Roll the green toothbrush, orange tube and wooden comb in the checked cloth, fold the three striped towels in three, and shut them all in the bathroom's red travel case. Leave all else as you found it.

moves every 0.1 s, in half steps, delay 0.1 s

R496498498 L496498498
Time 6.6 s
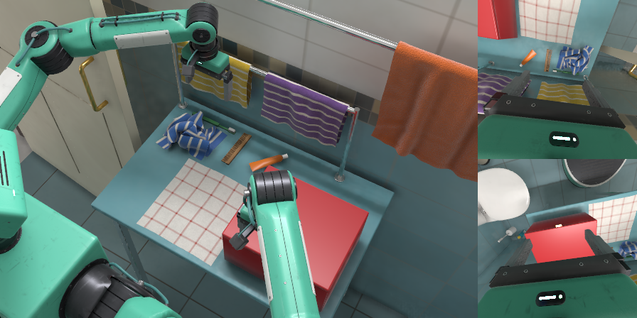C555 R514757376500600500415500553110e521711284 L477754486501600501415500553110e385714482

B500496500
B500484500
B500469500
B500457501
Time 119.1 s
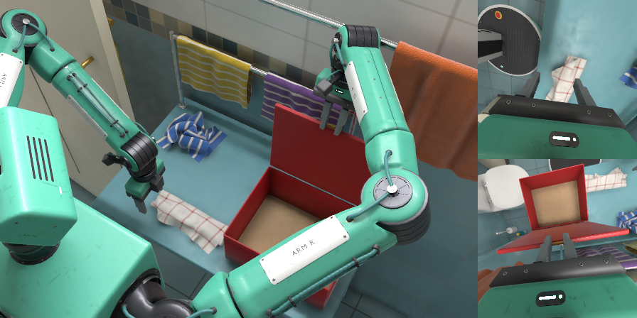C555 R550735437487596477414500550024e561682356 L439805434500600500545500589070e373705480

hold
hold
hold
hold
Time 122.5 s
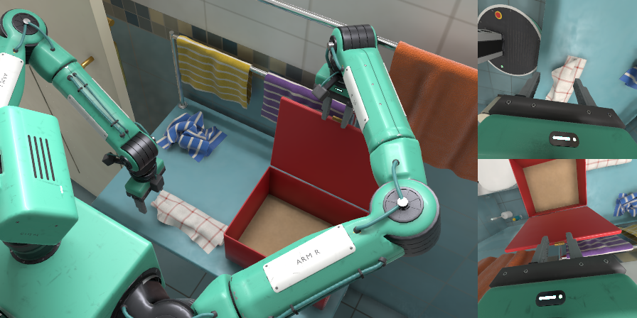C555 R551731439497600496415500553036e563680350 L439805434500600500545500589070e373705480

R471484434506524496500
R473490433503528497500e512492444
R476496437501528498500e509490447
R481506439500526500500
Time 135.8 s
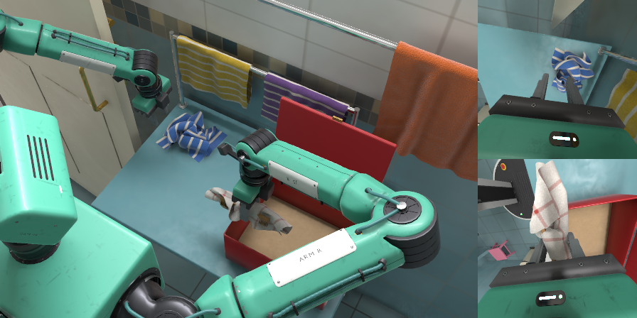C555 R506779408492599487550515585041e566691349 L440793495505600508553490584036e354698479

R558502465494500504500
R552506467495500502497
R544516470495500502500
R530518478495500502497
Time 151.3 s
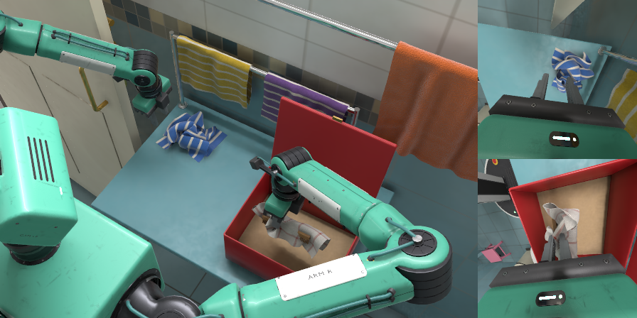C555 R522791408489599489550515585010e571699339 L440793494505600508553490584036e354698479

R511548520497502512500e497530525
R510548518497502512500
R507552514497502512500
R508554512497502512500
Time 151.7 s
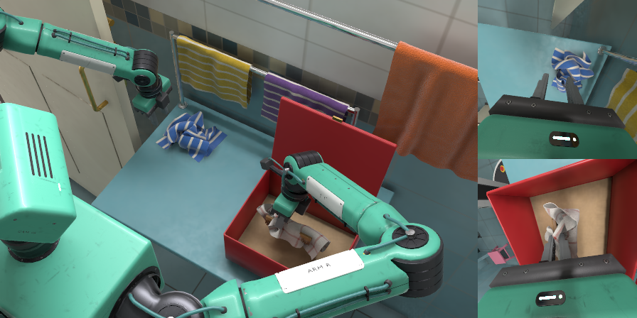C555 R524803413480597486549522584010e570705344 L440793494505600508553490584036e355697479

R507550510498502510500
R504548506498502510500
R502542505497502507500
R501532503498502505500
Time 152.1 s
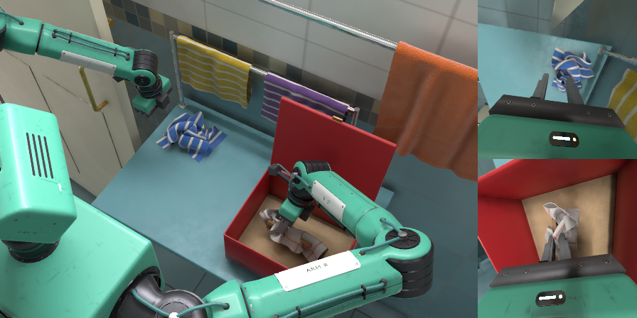C555 R525814415471594484548529583010e569714347 L440793494505600508553490584036e354697479

R500520500
R500510500501500503500
hold
hold
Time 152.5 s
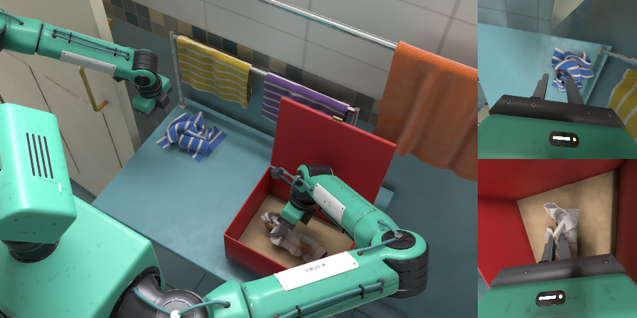C555 R526818415469594483548531582010e569719348 L440793494505600508553490584036e354697479

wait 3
R499500497
R501504498
R501506498
R500506500
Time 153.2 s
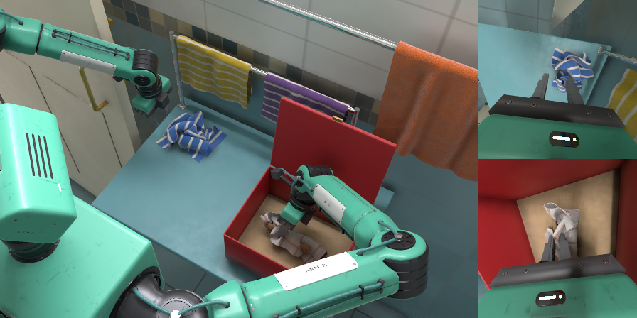C555 R526819415469594483548531582010e569719348 L440793495505600508553490584036e354697479

R500506500499500497500
R500508500
R501508498
R499506497
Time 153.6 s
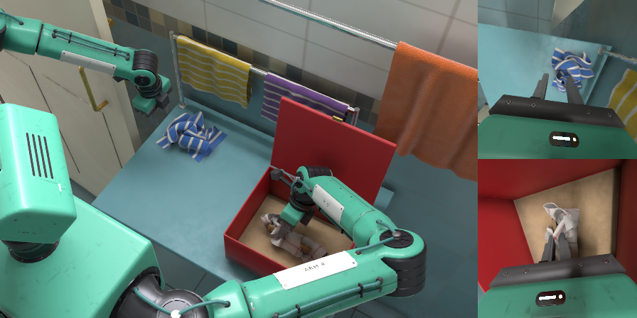C555 R526821416470594483548531582010e568720349 L440793495505600508553490584036e354697479

hold
R499498497
hold
hold
hold
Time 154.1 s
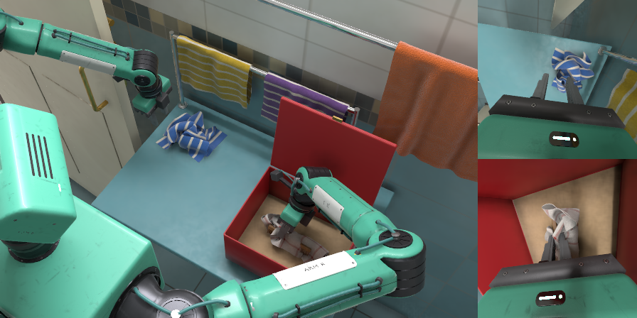C555 R526821415470594483548531582010e568720349 L440793495505600508553490584036e354697479

hold
hold
hold
R500498500500500500515
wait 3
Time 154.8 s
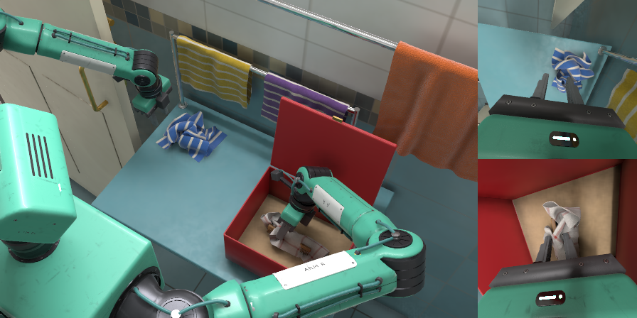C555 R526821416470594483548531582025e568720349 L440793494505600508553490584036e354697479

hold
R499498497
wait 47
R500494500
R500490500
R503488499
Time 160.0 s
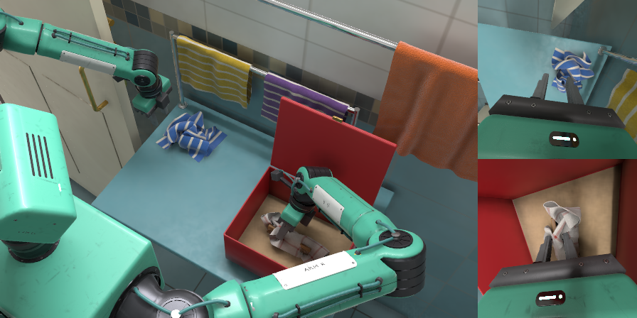C555 R526821416470594483548531582025e568720349 L440793494505600508553490584036e354697479

R503488499
hold
R500496500
hold
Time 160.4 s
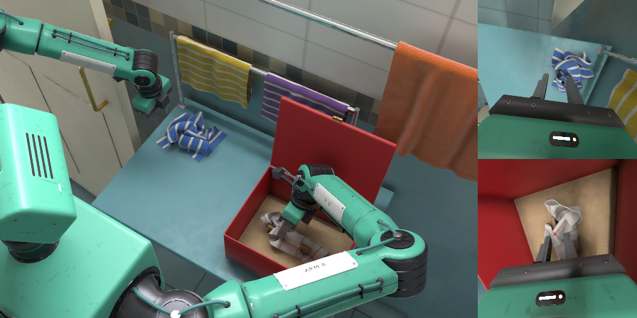C555 R527819416470594483548531582025e568719349 L440793494505600508553490584036e354697479

hold
R494500499
R491502500500500500503
R488502501
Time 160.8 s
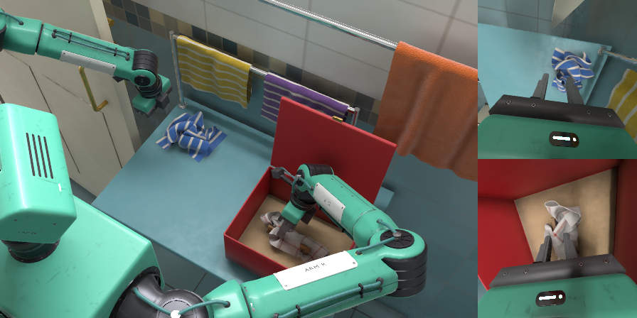C555 R526819416470594483548531582025e568719349 L440793494505600508553490584036e354697479

R490502502
hold
hold
R499498497
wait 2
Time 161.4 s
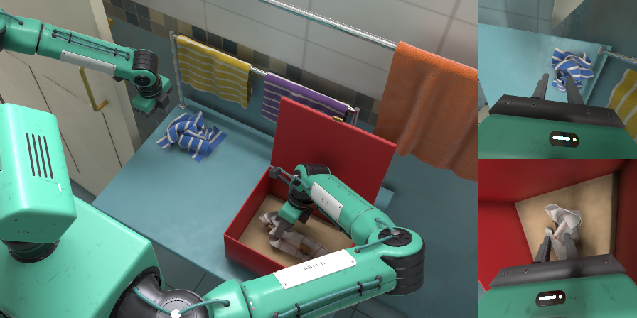C555 R525820416470594483548531582028e568720350 L440793495505600508553490584036e354697479

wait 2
R498498499500500500490
R498498499500500500490
R499498497500500500490
R499498497502500501491
R499498497502500501493
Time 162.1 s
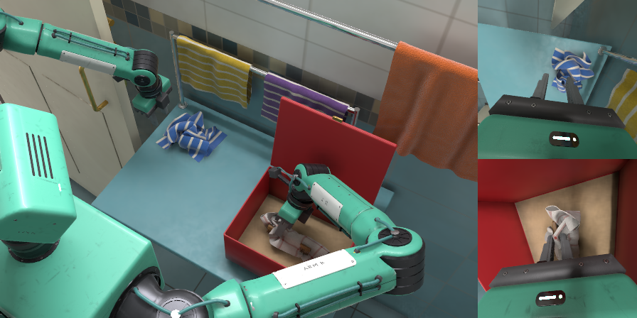C555 R525820417469594483548531582014e568720350 L440793495505600508553490584036e354697479

R499500497500500500495
R498500499500500500495
hold
hold
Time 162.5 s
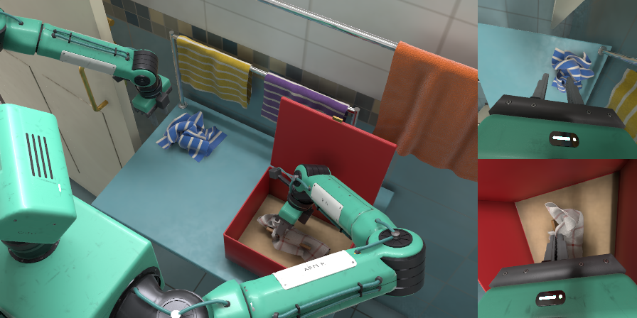C555 R525820416469594483548531582003e568720350 L440793494505600508553490584036e354697479

hold
hold
hold
R501492498 Le504510500
R503484497
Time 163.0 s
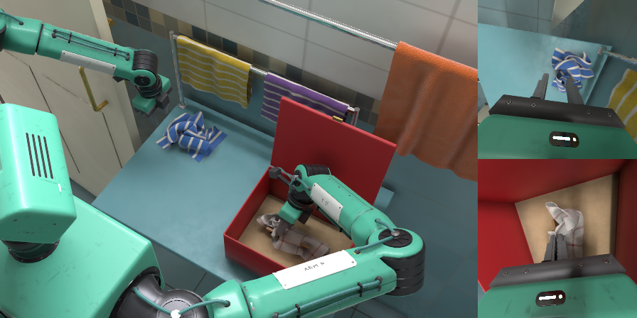C555 R524820417469594483548531582003e568720350 L440793495505600508553490584036e354697479

R505476498
R506468501
R505470498498500499500
R507470499499500497500
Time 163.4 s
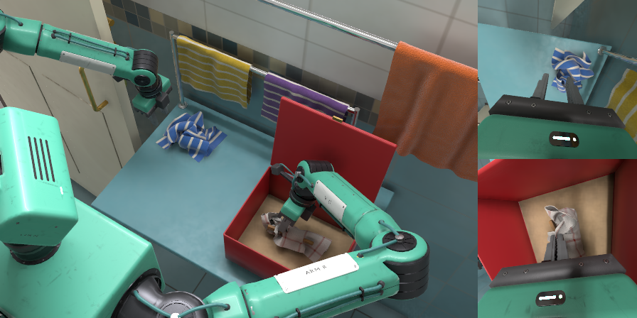C555 R526815416469594483548531582003e569719348 L440793494505600508553490584036e354698479

R508470497502500496500
R509470495502498495500
R509470495503498493500
R508470497502498490500
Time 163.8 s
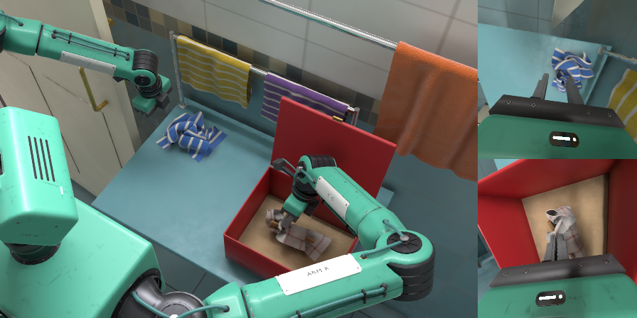C555 R528809416473595484549528583003e570715346 L440793494505600508553490584036e354698479

R506474496502498490500
R506476496505498489500
R506482496504498491500
R503488497501500494500
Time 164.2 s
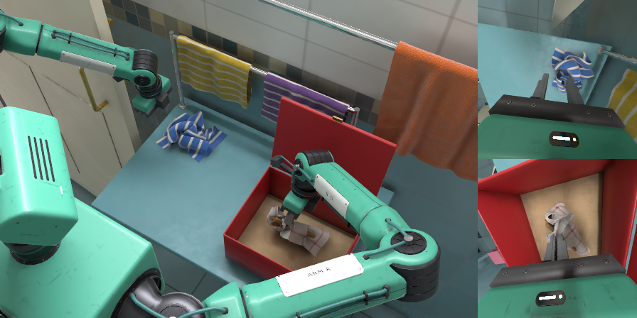C555 R530804416480597486549522584003e570711344 L440793495505600508553490584036e354698479

R502494496499500497500
hold
hold
hold
hold
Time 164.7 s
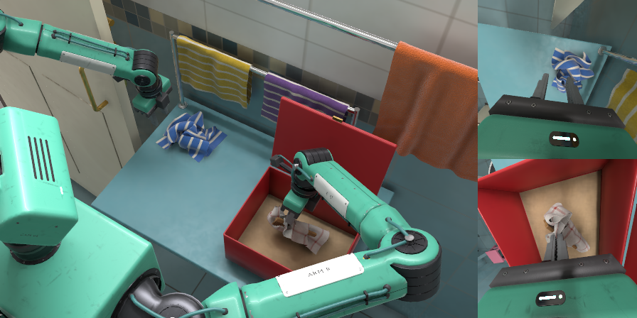C555 R530803416482597486550521584003e570709344 L440793495505600508553490584036e354698479

R500492496502500496500
R502486495502500495500
R507478494503498493500e501478494
R510472493504498491500
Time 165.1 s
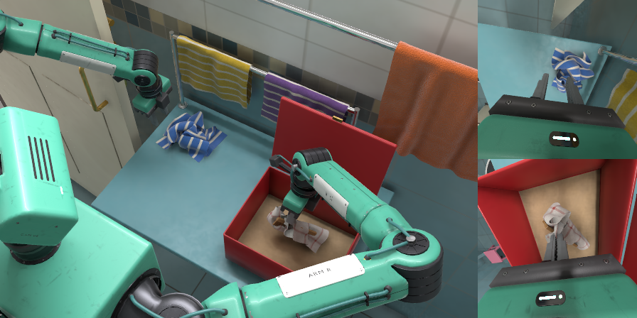C555 R531801415485598487550519585003e570708343 L440793494505600508553490584036e354698479

R508470493505500489500
R508472493504500491500
R508472493503500493500
R508472493503498493500
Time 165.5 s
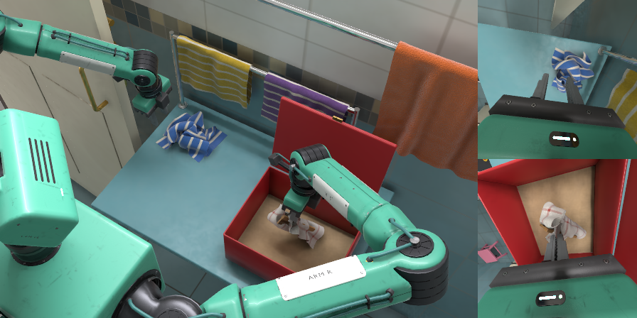C555 R533795414492599490551513585003e571703340 L440793494505600508553490584036e354699478

R505470494505498494500
R502470495504500495500
R502470496504500495500
R502472496504500495500
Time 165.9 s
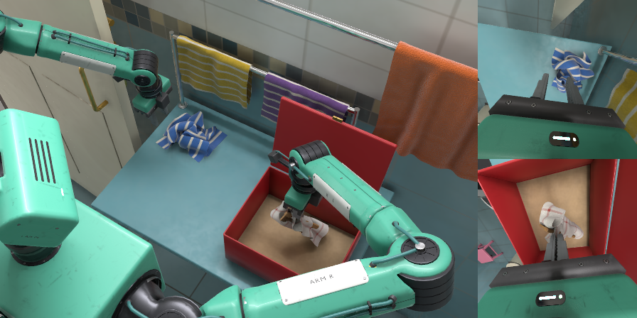C555 R534789413496600494550507586003e571700337 L440793494505600508553490584036e354699478

R500470496504500495500
R500468496504500495500
R500470496503500497500
R502470496503500497500e501486492
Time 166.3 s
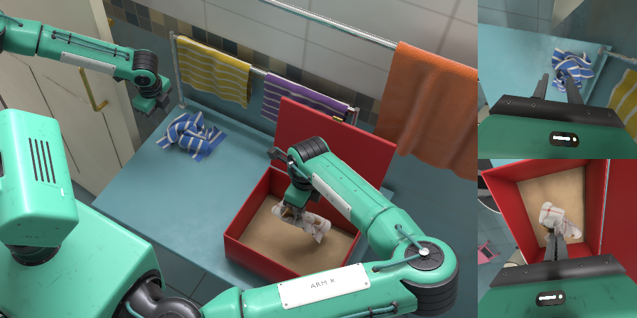C555 R535783412499600497551503586003e572698334 L440793494505600508553490584036e354699478

R502472496505500498500e499484493
R499476497
R497482497
R498484499502500501500
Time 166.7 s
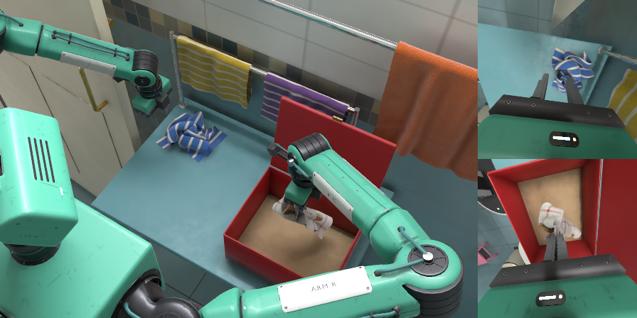C555 R535778412500600500551500586003e572695331 L440793494505600508553490584036e354698479

hold
hold
hold
hold
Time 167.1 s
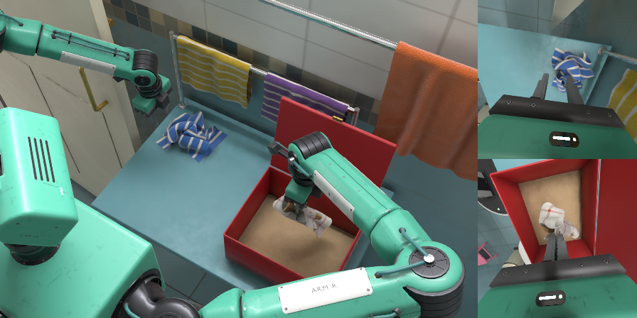C555 R535776412500600500551500586003e572694330 L440793494505600508553490584036e354698479

hold
hold
R499498497501500498500
hold
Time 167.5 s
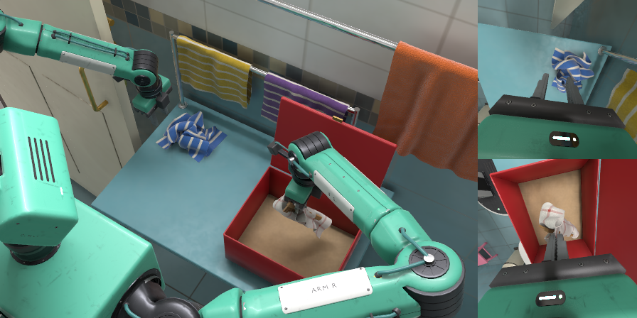C555 R535777412500600500551500586003e572694330 L440793494505600508553490584036e354698479

R497490497
R494476495
R489462491500498500500
R486450487
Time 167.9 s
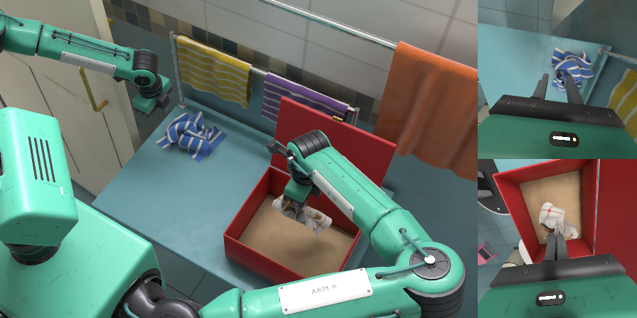C555 R534773411500600501550499586003e572693329 L440793495505600508553490584036e354698479

R482446487500496500500
R478448490500496500500
R476458494498494499500
R476470496498494499500
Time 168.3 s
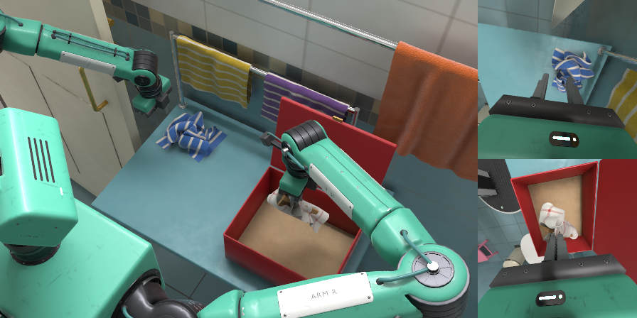C555 R531763409500600501548499588003e571690327 L440793494505600508553490584036e354698479

R471478500500494500500e494486517
R465484504500492500500e493484525
R458486510500490500500e491486533
R451488515500490500500e487484544
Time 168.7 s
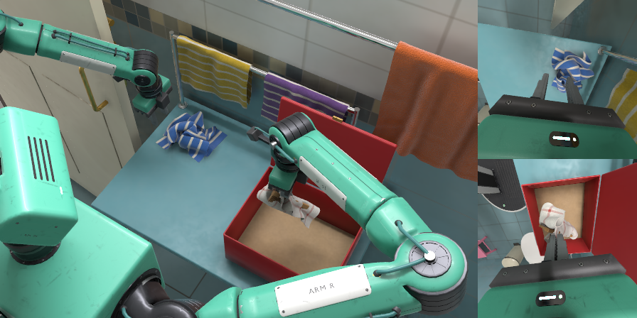C555 R524759410501600500543500590003e570686330 L440793494505600508553490584036e354698479

R445488519500488500500
R442488522500488500500
R440490521500488500500
R442492522502486501500
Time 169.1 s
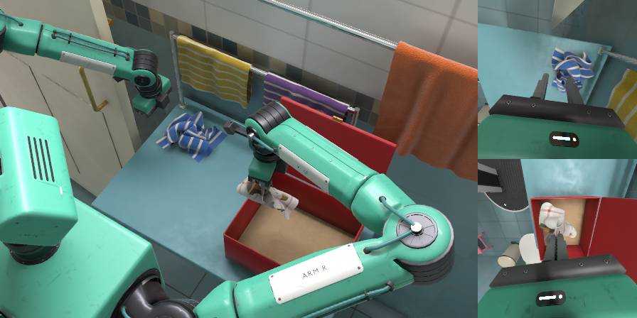C555 R512756415501600500535500594003e567683340 L440793495505600508553490584036e354698479

R444494521501484503500
R449496521499484502500
R452496518500484500500e476490548
R458498514500484500500
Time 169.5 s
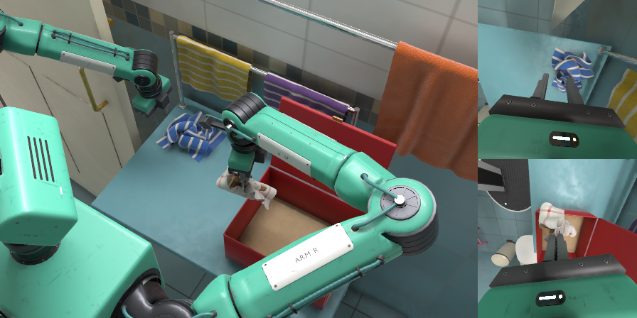C555 R501756420500600500524500597003e563681351 L440793495505600508553490584036e354698479

R464500512500482500500
R466502511502480501500
R469504510502478501500
R469508510502476501500
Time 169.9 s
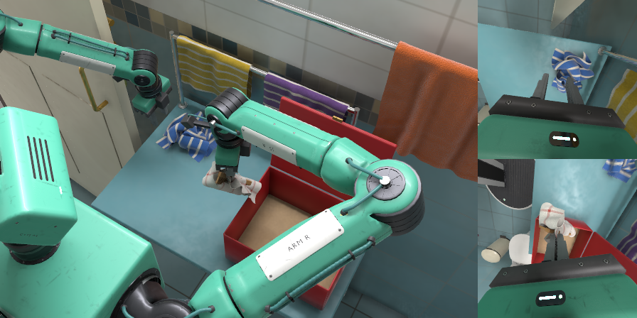C555 R493756423500600500510500600003e558680359 L440793495505600508553490584036e354698479

R468510512500474500500
R469512510500474500500
R472514509500476500500
R476516509502476501500
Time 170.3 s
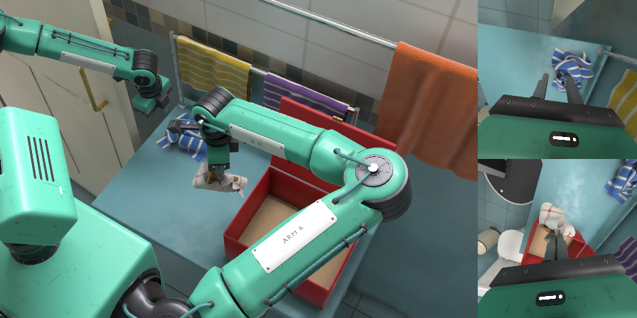C555 R486759426500600500490500600003e555682366 L440793495505600508553490584036e354698479

R477518507502476501500
R480518504500478500500e487508523
R483518503500482500500
R488520501500484500500
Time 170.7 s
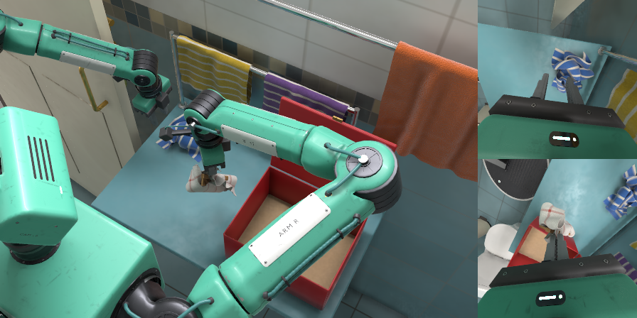C555 R481763428500600500474500596003e552684371 L440793495505600508553490584036e354698479

R491526500500488500500
R492530499500490500500
R494536499502490501500
R494542499502490501500
